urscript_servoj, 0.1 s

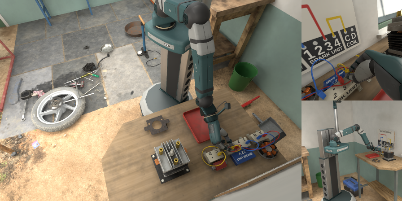R joints -63 66 88 -37 70, 351 666 878, -23 81 -54, 97 26 -2, 0, tips 16 37 124, 16 58 126, 7 45 63. Torso joints 695. Base. Camera 760 624 1631, -38 -43 -82, -71 71 -5
servoj([-1.1075, 1.1509, 1.5321, -0.6489, 1.2199])
rq_move(255)
set_thumb([0.016, 0.037, 0.124])
set_index([0.016, 0.058, 0.126])
set_middle([0.007, 0.045, 0.063])
set_torso([0.695])
set_base([0.000, 0.000, 0.0000])

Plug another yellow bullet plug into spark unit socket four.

servoj([-1.1069, 1.0947, 1.4730, -0.3597, 1.0195])
set_thumb([0.016, 0.044, 0.122])
set_index([0.017, 0.050, 0.123])
set_base([0.000, 0.000, 0.0001])
